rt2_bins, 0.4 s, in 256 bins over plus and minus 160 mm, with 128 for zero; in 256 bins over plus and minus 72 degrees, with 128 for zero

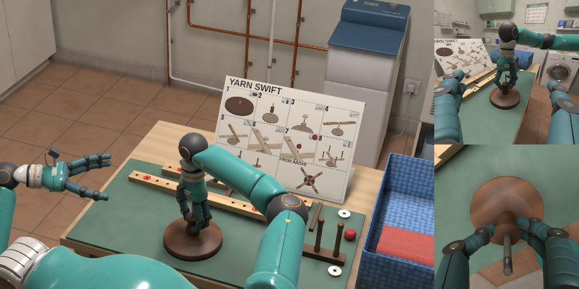R 520 69 78, -1 1 -100, -53 -85 0, 30, tips 0 -24 145, 12 23 147, -12 23 147. L 429 267 231, 43 -90 -7, -90 -43 0, 126, tips 0 75 145, 12 -74 147, -12 -74 147. Base. Camera -694 -413 1225, 78 27 -57, 34 -94 2

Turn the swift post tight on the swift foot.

0 127 128 128 129 127 213 195 128 128 128 128 128 128 128 128 128 128 128 128 128 128 128 0 128 128 128 128 128 128 128 128 128 128 128 128
